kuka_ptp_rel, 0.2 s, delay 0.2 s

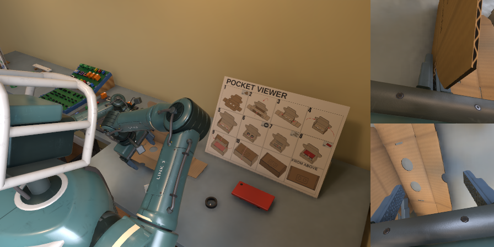R joints 121 -9 -108 97 -84 70 14, 393 116 75, 40 -1 -92, -92 0 -40, 97. L joints 57 49 -53 72 -55 77 -78, 534 206 27, 1 -87 -49, -100 -2 2, 2. Torso joints 253. Base. Camera -78 -476 744, 62 51 -60, 59 -80 -7

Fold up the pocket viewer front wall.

R: PTP_REL {A1 -0.02, A2 -0.23, A3 0.03, A4 -0.19, A5 0.04, A6 0.04, A7 0.03}
L: GRIP(2.8)
